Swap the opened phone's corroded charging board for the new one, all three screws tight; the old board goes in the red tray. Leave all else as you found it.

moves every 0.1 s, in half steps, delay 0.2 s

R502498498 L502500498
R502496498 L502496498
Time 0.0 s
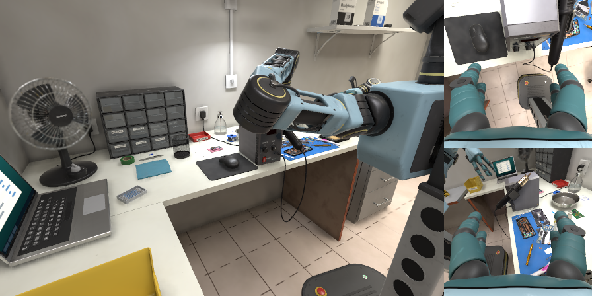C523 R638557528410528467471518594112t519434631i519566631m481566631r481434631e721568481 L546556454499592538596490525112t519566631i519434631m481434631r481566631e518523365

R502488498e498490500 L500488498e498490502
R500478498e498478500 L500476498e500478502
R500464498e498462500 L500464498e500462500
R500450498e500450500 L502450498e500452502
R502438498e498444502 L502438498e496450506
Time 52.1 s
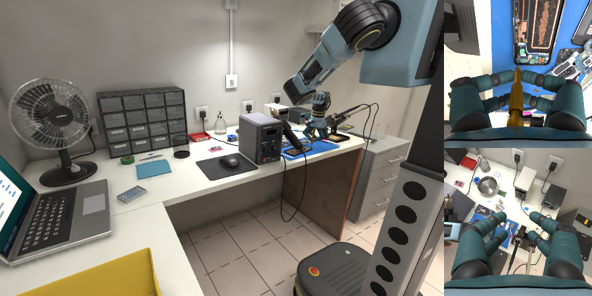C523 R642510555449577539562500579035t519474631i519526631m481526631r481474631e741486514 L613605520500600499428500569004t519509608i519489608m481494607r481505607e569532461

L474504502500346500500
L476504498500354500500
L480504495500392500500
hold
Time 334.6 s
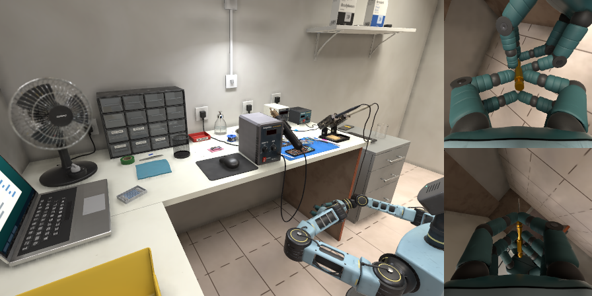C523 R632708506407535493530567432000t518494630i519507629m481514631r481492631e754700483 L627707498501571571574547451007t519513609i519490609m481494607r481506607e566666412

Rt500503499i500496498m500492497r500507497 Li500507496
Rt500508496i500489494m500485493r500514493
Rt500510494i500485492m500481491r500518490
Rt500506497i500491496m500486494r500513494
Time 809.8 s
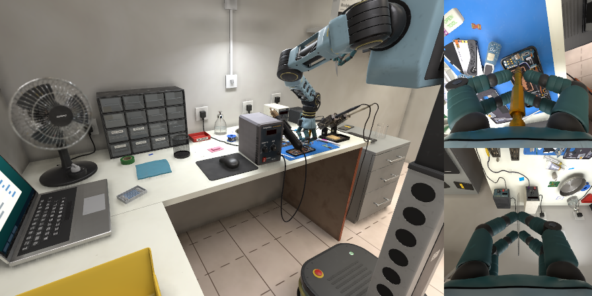C523 R644510553473582551412500453000t519493630i519506630m481509630r481493631e735471520 L602606518500600500528500404013t519515609i519485609m481487608r481513608e559511467

Lm500499501
hold
L500502496
hold
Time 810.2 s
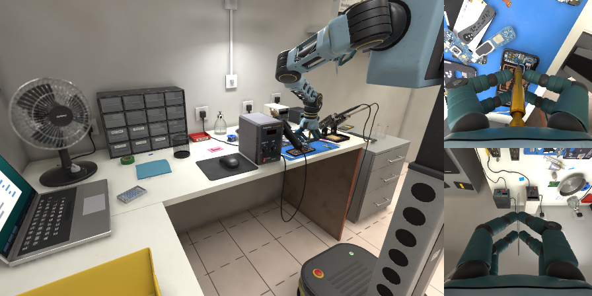C523 R644510553473582551412500453000t519493630i519506630m481509630r481493631e735471520 L603606515501600500572500430013t519515609i519485609m481486609r481514609e558512466

hold
Lt500495500i500505500m500505500r500495500
hold
L500504498500502500500m500505500
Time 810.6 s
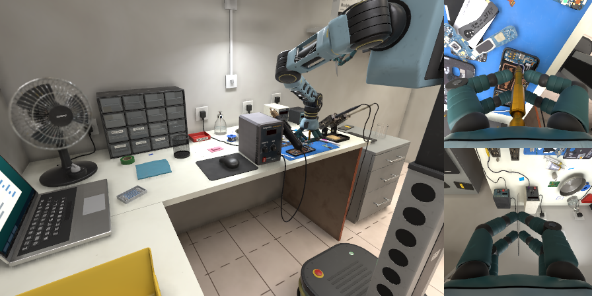C523 R644510553473582551411500453000t519493630i519506630m481509630r481493631e735471520 L603606515501600500573500432012t519514609i519486609m481486609r481514609e558512466

L500504498500504500500t500501500m500505500r500495500
Li500499500m500505500r500495500
L498504498498510502500m500505500
L494502504498544502500t500498499i500502499m500501499r500499499
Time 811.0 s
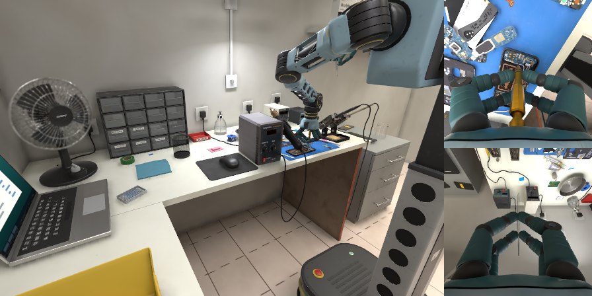C523 R644510553473582551411500453000t519493630i519506630m481509630r481493631e735471520 L603606515501600501572500430008t519513609i519488609m481492609r481508609e558512466

L491502511500586502500t500496498i500506497m500503497r500497497
L491502517500618500500t500494496i500509494m500506494r500494494
L491502521500634500500t500494496i500509494m500507494r500493494
L495502522500638500500i500509494
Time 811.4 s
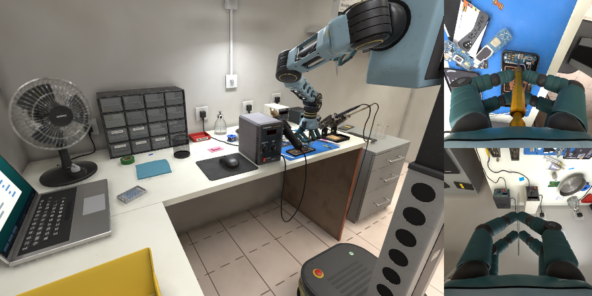C523 R644510553473582551411500453000t519493630i519506630m481509630r481493631e735471520 L602606517500600500544500410005t519511608i519490609m481494608r481506608e559511467

L499502520500634500500
L501502514500598500500
L500502506500558502500
hold
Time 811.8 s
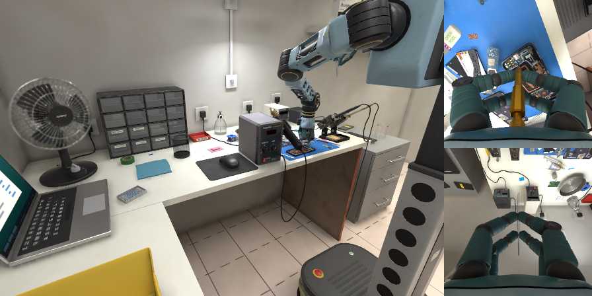C523 R644510553473582551411500453000t519493630i519506630m481509630r481493631e735471520 L602606520501600500481500402004t519511608i519490609m481494607r481506607e561510468

hold
L498502498500502500500
hold
hold
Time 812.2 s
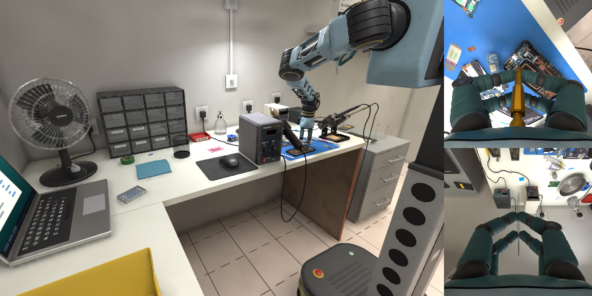C523 R644510553473582551411500453000t519493630i519506630m481509630r481493631e735471520 L602606521500600500465500406004t519511608i519490609m481494607r481506607e563510469

hold
L500494496t500495498i500507495m500505496r500495497
L498488498t500496498m500505497
L499484508i500506496r500496497
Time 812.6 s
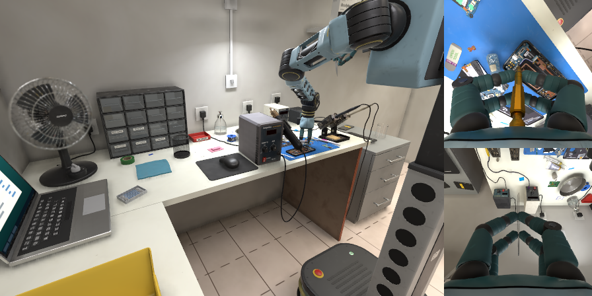C523 R644510553473582551412500453000t519493630i519506630m481509630r481493631e735471520 L602606521501600500465500406004t519511608i519490609m481494607r481506607e563510469

L497482518t500497499i500504497m500502499r500498499
L498488530t500499499i500502498m500501500r500499500
L496494536
L498502530i500503498m500501499
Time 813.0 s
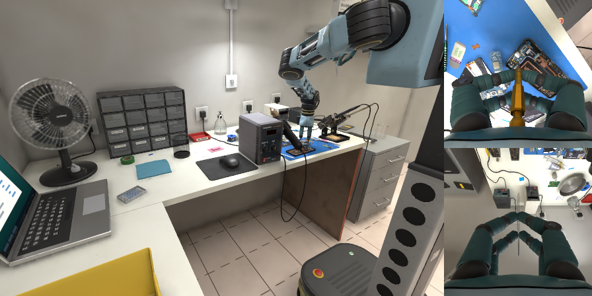C523 R644510553473582551411500453000t519493630i519506630m481509630r481493631e735471520 L602603523500600500465500406005t519511609i519489609m481494608r481506608e563509470

L497506516r500499499
L498506504i500504497
Li500503498
hold
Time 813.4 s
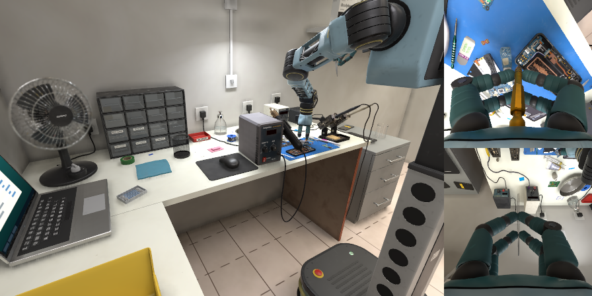C523 R644510553473582551411500453000t519493630i519506630m481509630r481493631e735471520 L602604527500600499465499406006t519511609i519489609m481493609r481507608e567510471

hold
hold
L502500498
L502500496t500498499
L502502496
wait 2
